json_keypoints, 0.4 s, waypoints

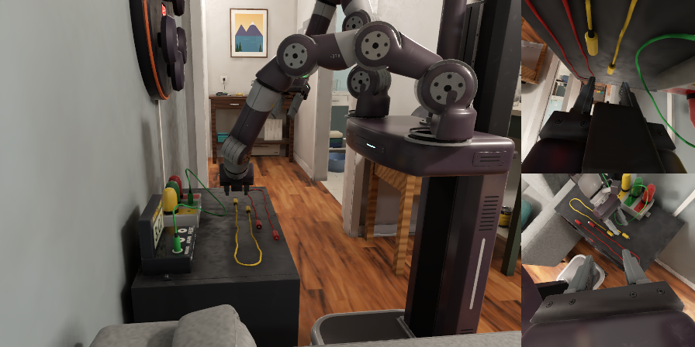R 311 -257 279, 43 48 -77, 74 -67 -1, 50. L 468 -160 59, -3 -70 -71, 100 -4 0, 46. Base. Camera 517 896 414, -11 -95 -28, -99 11 0
{"right": {"points": [259.8, -314.7, 370.9, 284.8, -233.5, 279.1, 337.0, -280.6, 278.5]}, "left": {"points": [471.0, -76.2, 144.9, 500.6, -161.4, 59.1, 434.7, -159.0, 59.4]}, "base": [0.0, 0.0, 0.000]}

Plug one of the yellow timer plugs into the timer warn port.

{"right": {"points": [259.8, -314.8, 370.8, 284.8, -233.6, 279.1, 336.9, -280.7, 278.5]}, "left": {"points": [472.5, -98.8, 104.9, 491.1, -183.5, 19.4, 450.0, -182.9, 19.8]}, "base": [-0.1, -0.2, 0.000]}
